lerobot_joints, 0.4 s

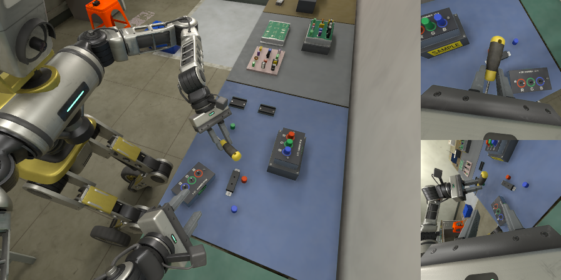R joints 55 62 -43 104 -59 66 2, 455 -169 888, 16 84 -51, 54 -51 -67, 50. L joints 83 42 -83 116 -119 64 34, 488 60 816, 50 -37 -78, -68 -73 -9, 23. Torso joints 234. Base. Camera 561 -324 1382, -17 56 -81, 97 23 -4
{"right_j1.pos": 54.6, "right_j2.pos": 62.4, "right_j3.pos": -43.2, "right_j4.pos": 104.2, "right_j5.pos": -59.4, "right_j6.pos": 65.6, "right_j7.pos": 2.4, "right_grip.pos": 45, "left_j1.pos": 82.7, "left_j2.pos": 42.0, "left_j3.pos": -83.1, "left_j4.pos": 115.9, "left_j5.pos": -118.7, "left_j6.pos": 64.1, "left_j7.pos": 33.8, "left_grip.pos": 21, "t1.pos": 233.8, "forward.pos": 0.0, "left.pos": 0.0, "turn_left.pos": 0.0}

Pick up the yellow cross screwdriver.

{"right_j1.pos": 60.4, "right_j2.pos": 50.6, "right_j3.pos": -44.5, "right_j4.pos": 93.0, "right_j5.pos": -53.9, "right_j6.pos": 72.9, "right_j7.pos": 3.9, "right_grip.pos": 45, "left_j1.pos": 84.3, "left_j2.pos": 42.5, "left_j3.pos": -82.4, "left_j4.pos": 117.7, "left_j5.pos": -116.2, "left_j6.pos": 48.6, "left_j7.pos": 3.8, "left_grip.pos": 12, "t1.pos": 232.9, "forward.pos": 0.0, "left.pos": 0.0, "turn_left.pos": 0.0}
